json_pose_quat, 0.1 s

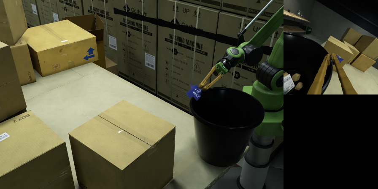R 478 304 1235, 63 75 -20, 66 -38 65, 0. Camera 712 1433 1912, 3 -84 -54, -100 -3 -2
{"arm": {"position": [0.478, 0.304, 1.235], "rotation": [0.049, -0.542, -0.556, -0.629], "gripper": 0.000}}

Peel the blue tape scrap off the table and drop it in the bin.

{"arm": {"position": [0.479, 0.304, 1.243], "rotation": [0.049, -0.541, -0.554, -0.631]}}
